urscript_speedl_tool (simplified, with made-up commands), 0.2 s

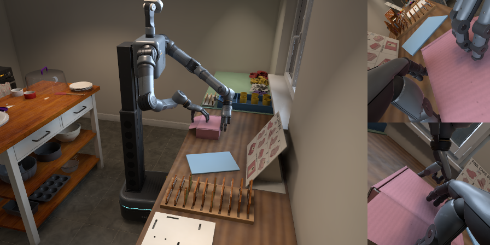R 130 809 1712, 25 97 -7, 94 -26 -22, 88, tips 16 -8 122, 28 97 125, 6 97 125, -17 97 121. L 288 833 1686, 0 100 0, 13 -1 99, 96, tips 17 13 122, 29 -106 123, 6 -107 125, -13 -40 67. Base. Camera 891, 1 44 90, 100 -2 0

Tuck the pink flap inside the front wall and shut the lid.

right: speedl(in_tool([0.001, 0.008, 0.033, -0.62, -0.02, 0.00]), a=5)
right: rq_move(28)
right: set_thumb([0.003, 0.007, 0.002])
right: set_index([0.000, 0.000, 0.000])
right: set_middle([0.000, 0.000, 0.000])
right: set_ring([0.000, 0.000, 0.000])
left: speedl(in_tool([0.000, 0.000, 0.000, 0.00, 0.00, 0.00]), a=5)
left: rq_move(1)
left: set_thumb([0.000, 0.000, 0.000])
left: set_index([0.000, 0.000, 0.000])
left: set_middle([0.000, 0.000, 0.000])
left: set_ring([0.000, 0.000, 0.000])
set_base([0.000, 0.000, 0.00])
